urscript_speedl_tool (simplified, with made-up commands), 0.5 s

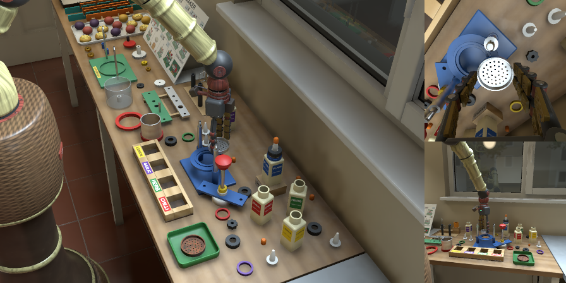R 34 1041 1253, 2 100 -1, 37 0 93, 68. Base. Camera 2001, 1 64 77, 100 -1 0

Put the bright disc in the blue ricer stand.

speedl(in_tool([0.030, -0.075, 0.005, 0.02, 0.00, 0.69]), a=5)
rq_move(139)
set_base([0.000, 0.000, 0.000])
